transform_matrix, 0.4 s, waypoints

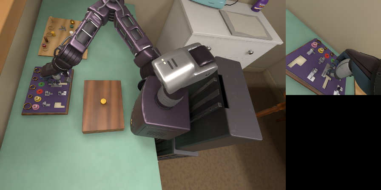R 478 -111 875, 0 0 -100, 99 16 0, 1, tips 13 30 105, 14 49 105, 5 37 60, -9 34 53, -18 33 48. Base. Camera 195 201 1490, -16 -47 -87, -97 -9 23
matrix: -0.160 0.987 0.000 0.478 0.987 0.160 -0.002 -0.111 -0.002 -0.001 -1.000 0.875; gripper: 0.001; thumb: 0.013 0.030 0.105; index: 0.014 0.049 0.105; middle: 0.005 0.037 0.060; ring: -0.009 0.034 0.053; little: -0.018 0.033 0.048
base: 0.000 0.000 0.000

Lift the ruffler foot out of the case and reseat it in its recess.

matrix: -0.177 0.984 -0.001 0.453 0.984 0.177 -0.001 -0.036 -0.001 -0.001 -1.000 0.857; gripper: 0.000; thumb: 0.013 0.033 0.104; index: 0.014 0.045 0.104; little: -0.017 0.033 0.048
